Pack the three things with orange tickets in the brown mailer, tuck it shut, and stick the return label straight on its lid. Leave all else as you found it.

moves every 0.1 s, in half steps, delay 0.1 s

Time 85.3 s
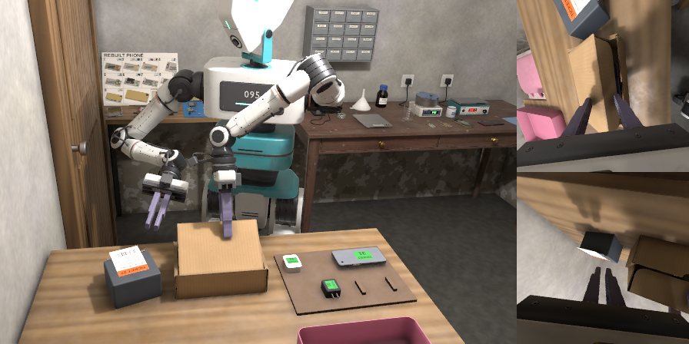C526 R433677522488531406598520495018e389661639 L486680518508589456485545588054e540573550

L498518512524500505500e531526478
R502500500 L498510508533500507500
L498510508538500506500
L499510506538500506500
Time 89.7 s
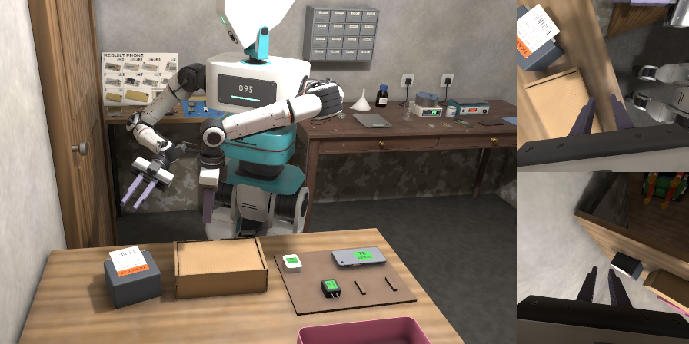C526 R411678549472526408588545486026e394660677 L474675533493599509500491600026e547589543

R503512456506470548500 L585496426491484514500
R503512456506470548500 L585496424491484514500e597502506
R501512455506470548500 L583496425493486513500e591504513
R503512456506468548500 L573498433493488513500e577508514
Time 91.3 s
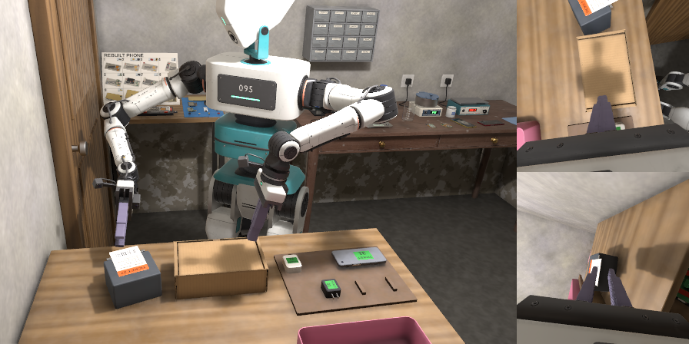C526 R413687518511532406484594530026e380640648 L503674507475597495483500598000e584590545

R521500457
R524498454
R517494465
R510496482500502498500
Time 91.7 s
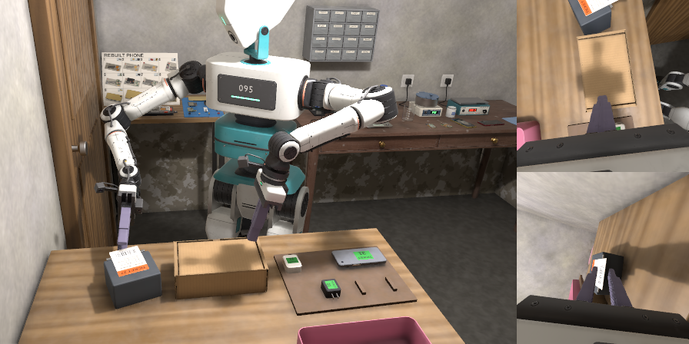C526 R417687510511532406484594530026e382641641 L503674507475597495483500598000e584590545

hold
hold
R502500500500500500474
hold
hold
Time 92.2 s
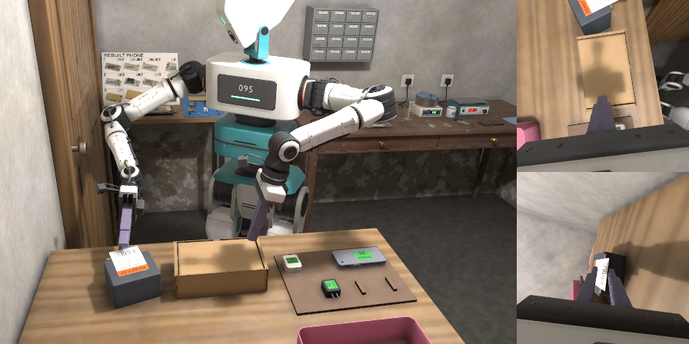C526 R417686509511532406485594531026e383641638 L503674507475597495483500598000e584590545

hold
hold
hold
hold
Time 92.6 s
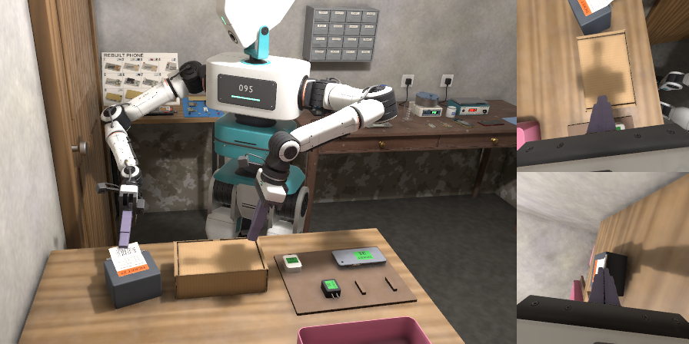C526 R418686509511532406485594530000e383641638 L503674507475597495483500598000e584590545

hold
R500476498
R501446494
R504418493
R511416494
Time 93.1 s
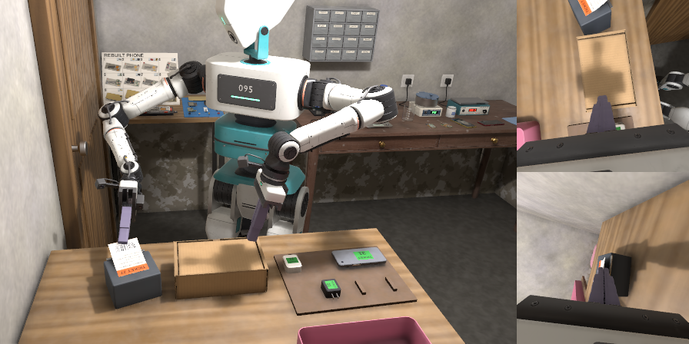C526 R418680508511532406485594530000e381637637 L503674507475597496483500598000e584590545

R551442502500506500500e497466475
R590474510500514500500
R613494515500518500500
R619504516500518500500
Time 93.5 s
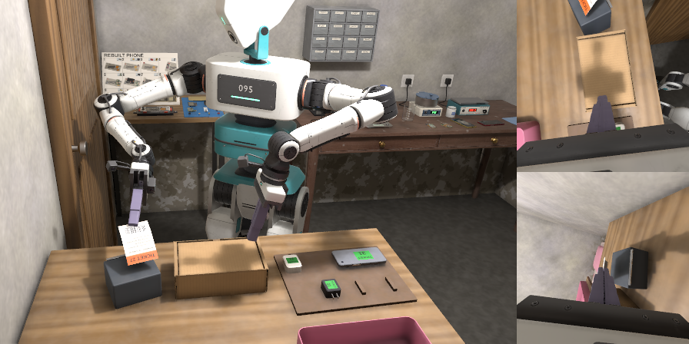C526 R429667509506532406486594531000e380630631 L503674507475597495483500598000e584590545

R619508518500518500500
R617506518500518500500e583550425
R617506518500518500500e597546426
R613506515498518500500e610544433
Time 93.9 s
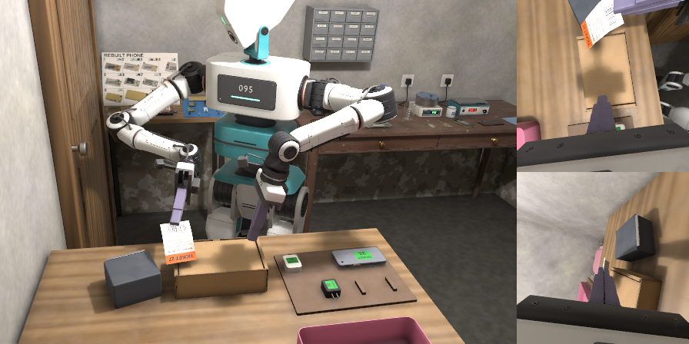C526 R455668513494533406491594533000e396641616 L503674507475597495483500598000e584590545

R603508515500516502500
R585506513500512502500
R549502510500508500500
L500500500
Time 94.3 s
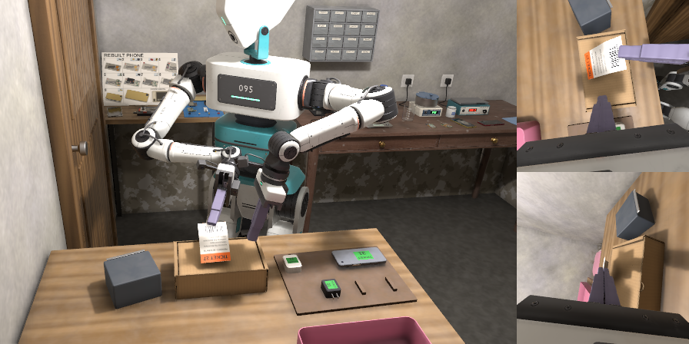C526 R478670516482532407494594533000e419650604 L503674507475597495483500598000e584590545

R500500500
hold
hold
hold
R500518500 L473504490
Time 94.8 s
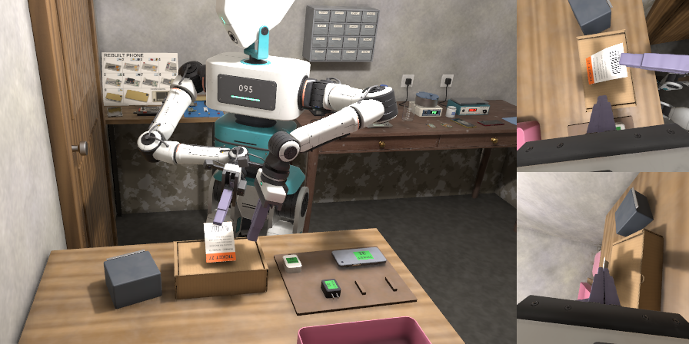C526 R480670516481532407495594534000e421650603 L503674507475597495483500598000e584590545

R500534502 L449510481
R497538504 L433516476
R499534506 L432516474
R500530508 L434518474
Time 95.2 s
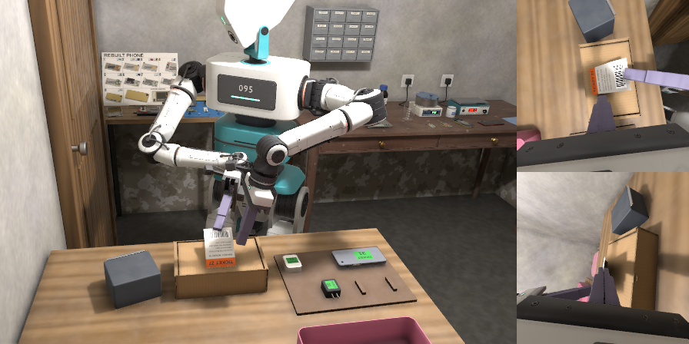C526 R479675517481532407495594534000e421652605 L494676504475597496483500598000e574592542

R500528510 L437522477
R498526508 L458532485
R499522506e497504504 L481540492
R499512504e498500500 L496540497
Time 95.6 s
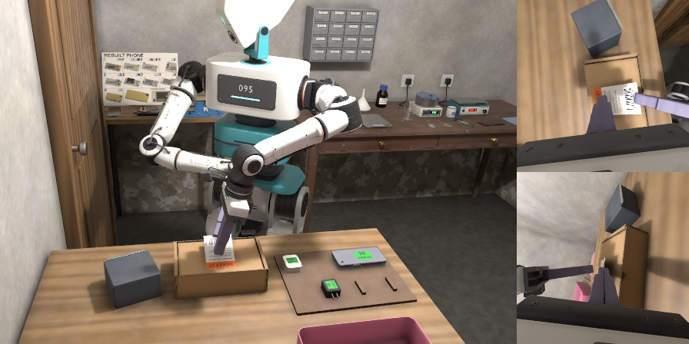C526 R479682519481532407495594534000e422655607 L481681499475597496483499599000e560597540

R500504502e500498500 L500534498
L500518500
R500500500500500500510 L500510500500502500500
R500502500500500500509
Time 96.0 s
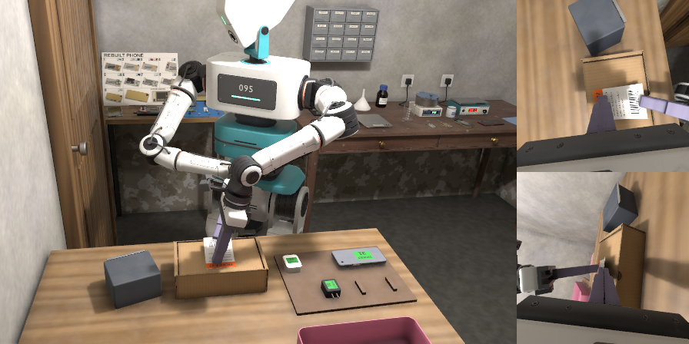C526 R479683519481532407494594533000e421655607 L481687499475597496483500598000e559601540

hold
hold
R500500500
hold
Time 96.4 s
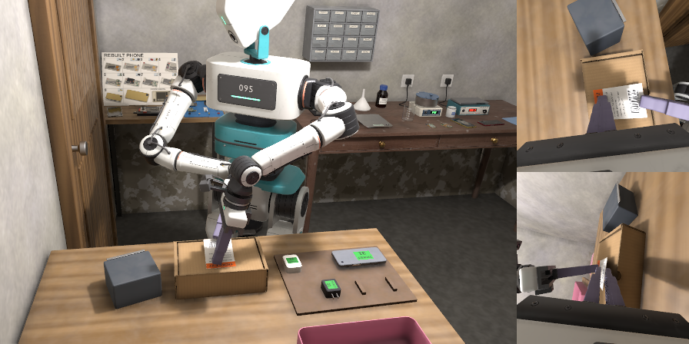C526 R479683519481532407494594533010e421655607 L481687499475597496483500599000e559601540

R498500502
R493498513
R481492523500500500521
R458480516 L500498502
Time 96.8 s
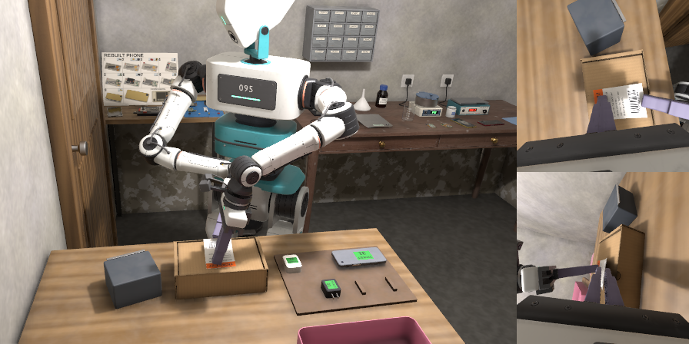C526 R479683521481532407494594533009e421655608 L481687499475597496483500599000e559601540

R437466499 L498488510
R422456484 L493486535
R417450479 L491494555
R422454480e439456516 L493510542
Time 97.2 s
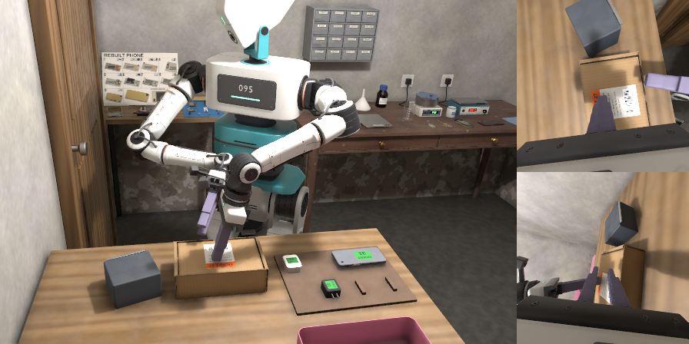C526 R466676521481532407495594534030e409651611 L480685502475597496483500599000e560599540

R438464483 L496520518
R466482489 L499516504
R489494496 L500506502
L499496504
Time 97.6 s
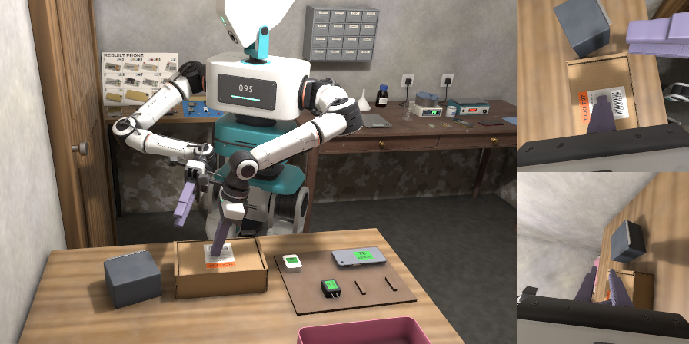C526 R453669518481532407494594533030e399644615 L479687508475597495483500599000e561598540

L500486512
L495486534e505478503
L491496553e503474505
L491512543e500490502
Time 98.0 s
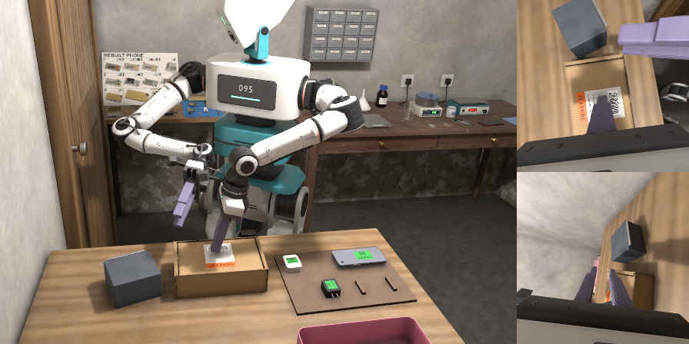C526 R453668518481532407494594533030e398644615 L478685512475597496483500599000e562596540

L496520520500500500500
L499516506
hold
R500502500
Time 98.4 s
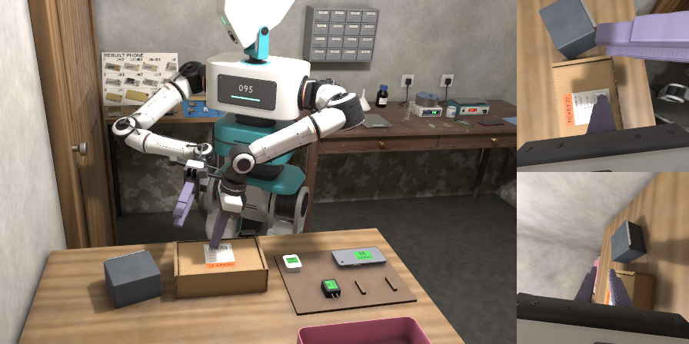C526 R453668518481532407494594533030e398644614 L477688517474597495483500599000e561595541

hold
hold
hold
R488488498500500500510 L502480500
R478478496 L510452502502500500540
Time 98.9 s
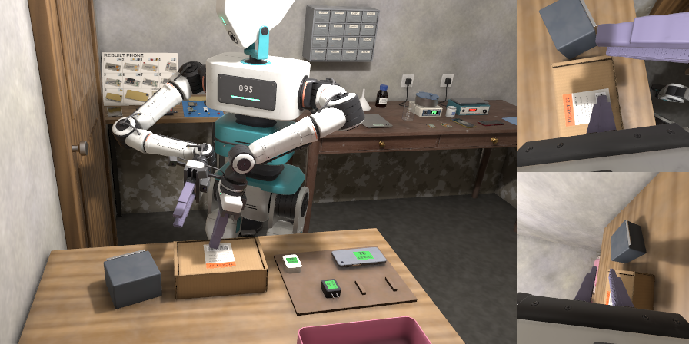C526 R453668518481532407494594533030e399644614 L477687518475597496483500599000e561595541

R474472497 L528432504
R474474497 L551432509500500500500
R475474495 L569436510
R476476495 L577442514
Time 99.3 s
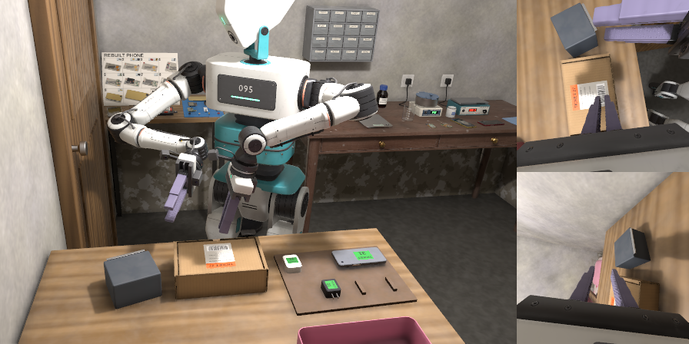C526 R447662517481532407494594533040e394640616 L485673519474596495483500599021e570588542

R484486497 L569452512
L555464509
L529482506
R500500500 L508494502
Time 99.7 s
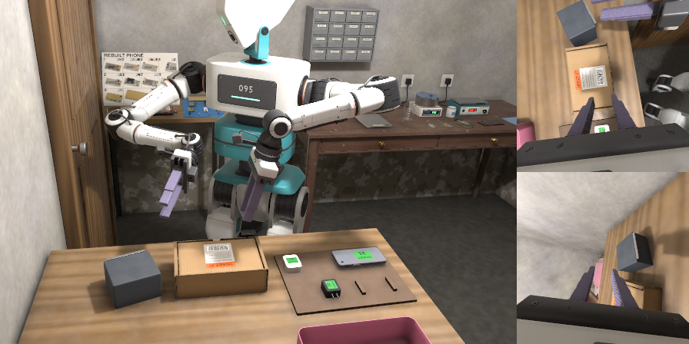C526 R444660516481532407494594533040e392638618 L499664521474596495483500599040e586584547

L500500500
hold
hold
hold
